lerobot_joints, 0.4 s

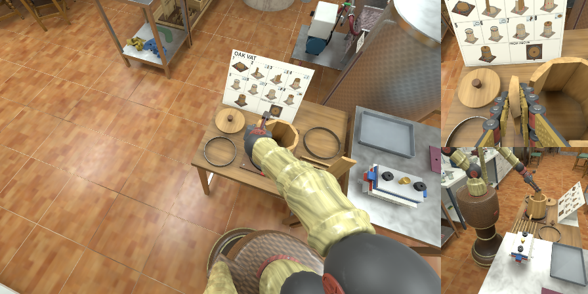R joints -44 -37 94 79 101 -18 104, 498 334 1018, 66 21 -72, 23 -97 -7, 14. Torso joints 291. Base. Camera 28 228 1760, 37 23 -90, 53 -85 0
{"j1.pos": -44.0, "j2.pos": -37.1, "j3.pos": 93.7, "j4.pos": 79.2, "j5.pos": 100.8, "j6.pos": -18.1, "j7.pos": 104.3, "grip.pos": 11, "t1.pos": 290.5, "forward.pos": 0.0, "left.pos": 0.0, "turn_left.pos": 0.0}

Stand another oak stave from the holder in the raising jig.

{"j1.pos": -44.1, "j2.pos": -35.0, "j3.pos": 93.7, "j4.pos": 76.7, "j5.pos": 101.4, "j6.pos": -19.5, "j7.pos": 105.1, "grip.pos": 0, "t1.pos": 290.3, "forward.pos": 0.1, "left.pos": 0.0, "turn_left.pos": 0.0}
